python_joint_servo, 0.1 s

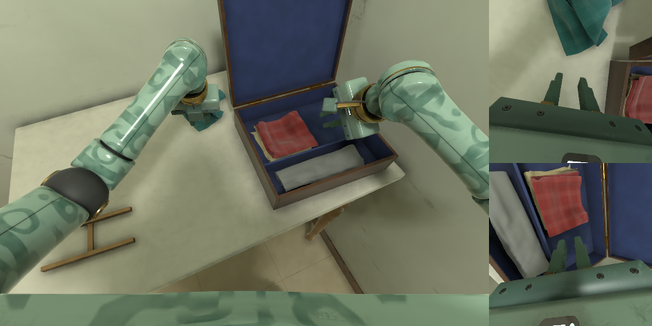R joints 39 42 -37 115 72 -94 -37, 522 -200 142, 50 25 -83, 78 30 56, 16. L joints 50 9 -39 84 70 -130 90, 561 120 95, 24 6 -97, 12 -99 -3, 29. Torso joints 344. Base. Head 0 58. Camera 133 0 566, 53 0 -85, 0 -100 0
right.servo_j([0.685, 0.731, -0.649, 2.005, 1.252, -1.634, -0.652])
right.gripper.move(0.016)
left.servo_j([0.867, 0.163, -0.683, 1.461, 1.215, -2.265, 1.579])
left.gripper.move(0.029)
torso.move(0.344)
base.move(0.000, 0.000, 0.000)
head.move(0.001, 1.013)

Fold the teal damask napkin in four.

left.servo_j([0.882, 0.147, -0.661, 1.380, 1.184, -2.222, 1.623])
